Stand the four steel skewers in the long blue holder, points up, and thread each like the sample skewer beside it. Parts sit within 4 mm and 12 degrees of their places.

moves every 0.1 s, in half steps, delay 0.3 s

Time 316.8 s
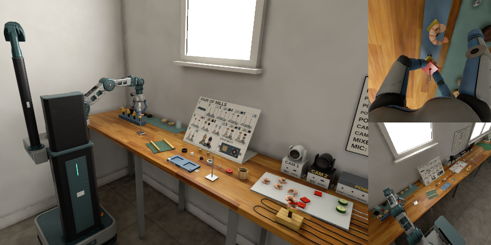C519 R407647743500600500599500516027t500478657i611500648m500524657r389500648e356579692

hold
Rt500501500m500499500
Rt500499500m500501500
Rt500497500m500503500
Rt500495500m500505500
Rt500493500i505500497m500506500r495500497
Ri509500494m500504500r492500494
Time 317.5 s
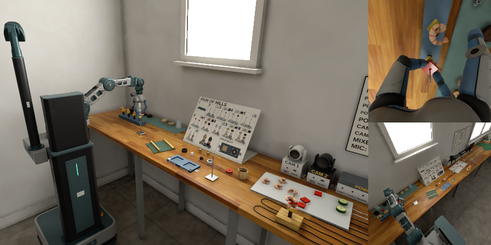C519 R407647743500600500599500516030t500477657i611500648m500525657r389500648e356579692

Ri510500493r491500493
R500498500i507500494r492500494
R501484496i505500496
R500466492500502500500r497500497
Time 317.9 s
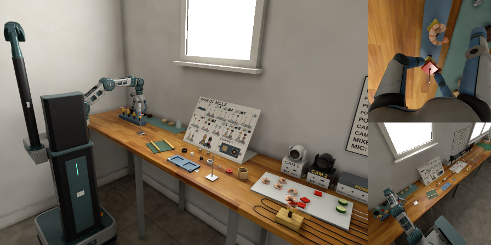C519 R407647743500600500599500516042t500470657i620500642m500531657r381500642e356579692

R504456466500508500500i502500498
R510458434500516500500r499500499
R515464406500524500500
R516468396500526500500
